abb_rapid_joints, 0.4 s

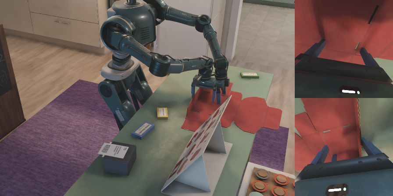R joints 79 25 -97 87 79 -76 -25, 484 -86 856, 3 1 -100, -100 1 -3, 101. L joints 82 10 -115 64 86 -58 58, 555 60 796, 15 0 -99, 0 100 0, 110. Torso joints 412. Base. Camera 842 -1604 1812, -35 77 -53, 91 42 0
T_ROB_R: MoveAbsJ [79.1,25.0,-97.5,87.3,79.0,-76.3,-25.3], vmax, fine, tool0;
T_ROB_R: g_MoveTo 101.3;
T_ROB_L: MoveAbsJ [81.9,10.3,-115.0,64.0,86.4,-58.2,58.4], vmax, fine, tool0;
T_ROB_L: g_MoveTo 109.8;
Set_torso [412.3];
Set_base [0.0,0.0,0.0];

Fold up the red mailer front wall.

T_ROB_R: MoveAbsJ [76.1,19.6,-97.1,72.8,79.0,-73.5,-33.8], vmax, fine, tool0;
T_ROB_R: g_MoveTo 100.3;
T_ROB_L: MoveAbsJ [80.3,9.6,-115.3,62.2,86.4,-57.2,57.1], vmax, fine, tool0;
T_ROB_L: g_MoveTo 110.0;
Set_torso [411.4];
Set_base [-0.1,0.0,0.0];
